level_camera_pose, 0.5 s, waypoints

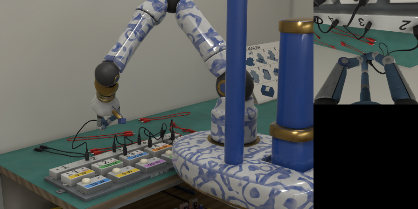R -185 463 1608, -13 78 61, -98 -1 -20, 2, tips 0 -5 144, 11 3 145, -10 3 146. Base. Camera 599, 0 24 97, 100 2 0
R454616652487578561402499480002t500500500i500500500m500500500 B500500500

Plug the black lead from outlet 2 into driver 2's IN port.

R453620623465582546428445543014t500512493i473490481m529490479
